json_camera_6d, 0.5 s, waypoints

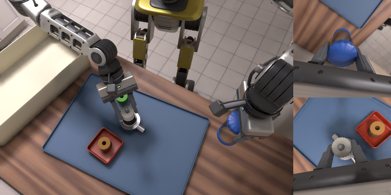R -62 48 729, 28 82 50, -91 39 -15, 42. L 224 67 555, 4 44 90, 9 -90 43, 59. Base. Camera 1590, -4 -43 -90
{"right": {"position": [-0.062, 0.048, 0.729], "rotation": [0.317, 0.409, -0.856, -0.907, 0.395, -0.147], "gripper": 0.042}, "left": {"position": [0.224, 0.067, 0.555], "rotation": [-0.995, -0.061, 0.073, 0.087, -0.898, 0.432], "gripper": 0.059}, "base": [0.000, 0.000, 0.000]}

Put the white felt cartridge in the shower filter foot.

{"right": {"position": [-0.061, 0.052, 0.738], "rotation": [0.317, 0.413, -0.854, -0.907, 0.396, -0.145], "gripper": 0.038}, "left": {"position": [0.224, 0.067, 0.555], "rotation": [-0.995, -0.061, 0.073, 0.087, -0.898, 0.431], "gripper": 0.050}, "base": [0.000, 0.000, 0.000]}
